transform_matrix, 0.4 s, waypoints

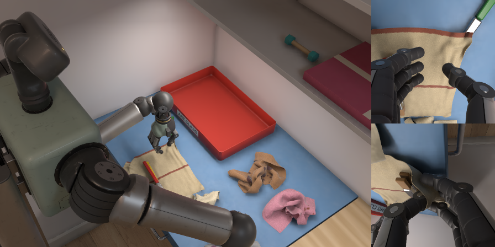R 331 5 32, 24 53 -81, -97 14 -20, 0, tips 0 -4 142, 23 -8 143, 0 9 150, -23 -7 143. L 495 170 64, -1 1 -100, 98 -20 -1, 27, tips 0 23 145, 23 -21 147, 0 -22 147, -23 -21 147. Base. Camera -92 -763 1349, 41 55 -73, 81 -59 1
right matrix: -0.005 -0.971 0.241 0.331 -0.834 0.137 0.534 0.005 -0.551 -0.198 -0.810 0.032; gripper: 0.000; thumb: 0.000 -0.004 0.142; index: 0.023 -0.008 0.143; middle: 0.000 0.009 0.150; ring: -0.023 -0.007 0.143
left matrix: 0.196 0.981 -0.014 0.495 0.981 -0.196 0.006 0.170 0.003 -0.014 -1.000 0.064; gripper: 0.027; thumb: 0.000 0.023 0.145; index: 0.023 -0.021 0.147; middle: 0.000 -0.022 0.147; ring: -0.023 -0.021 0.147
base: 0.000 0.000 0.000

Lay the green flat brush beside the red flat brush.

right thumb: 0.000 0.007 0.137; middle: 0.000 -0.008 0.143
left matrix: 0.485 0.874 -0.007 0.581 0.874 -0.485 0.004 0.244 0.000 -0.008 -1.000 0.049; gripper: 0.026
